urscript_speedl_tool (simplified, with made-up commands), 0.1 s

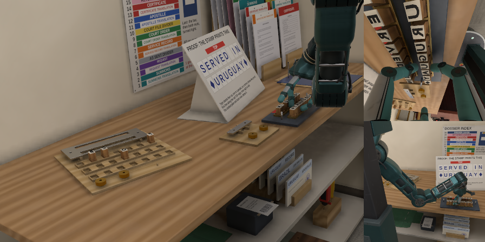R 341 475 1394, -29 94 -16, 32 -6 -95, 90, tips 0 -24 153, 20 11 152, -99 57 134. Base. Camera 519, -3 34 94, 100 8 0

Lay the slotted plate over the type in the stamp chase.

speedl(in_tool([-0.013, 0.002, -0.037, 0.00, 0.00, 0.00]), a=5)
rq_move(100)
set_thumb([0.000, 0.000, 0.000])
set_index([0.000, 0.000, 0.000])
set_middle([0.000, 0.000, 0.000])
set_base([0.000, 0.000, 0.00])
